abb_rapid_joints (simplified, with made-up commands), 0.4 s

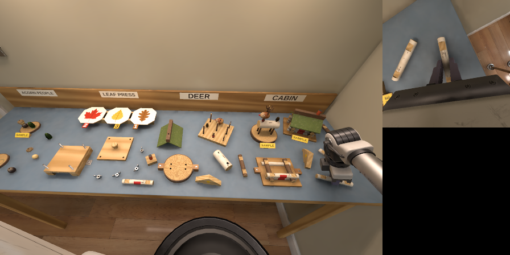R joints 84 92 -101 96 -113 84 105, 668 -413 23, 1 -42 -91, -100 0 0, 16. Torso joints 668. Base. Camera 247 23 600, 66 20 -73, 29 -96 0
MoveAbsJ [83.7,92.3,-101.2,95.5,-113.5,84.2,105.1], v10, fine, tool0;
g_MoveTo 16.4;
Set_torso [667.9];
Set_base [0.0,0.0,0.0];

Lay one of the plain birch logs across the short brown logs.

MoveAbsJ [83.3,95.8,-97.6,104.3,-110.2,88.2,107.7], v200, fine, tool0;
g_MoveTo 9.4;
Set_base [-0.1,-0.2,0.0];
